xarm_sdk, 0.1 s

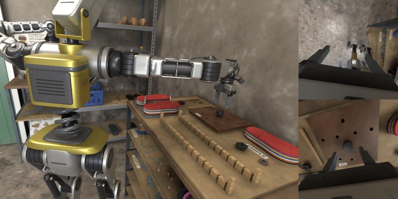R 290 -683 110, 0 0 -100, -88 -47 0, 65. L 331 269 235, 0 0 -100, 0 -100 0, 110. Base. Camera -634 -350 439, 94 6 -35, 9 -99 7
right.set_servo_cartesian([289.9, -682.6, 109.6, -179.9, 0.0, -62.1])
right.set_gripper_position(505)
left.set_servo_cartesian([330.8, 269.4, 234.6, 179.9, 0.0, 0.0])
left.set_gripper_position(850)
base.move(0.0, 0.0, 0.0)

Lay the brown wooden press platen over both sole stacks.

right.set_servo_cartesian([290.2, -686.0, 97.9, -179.7, 0.0, -63.0])
left.set_servo_cartesian([330.8, 269.5, 234.6, 179.9, 0.0, 0.0])
base.move(0.1, 0.0, 0.0)
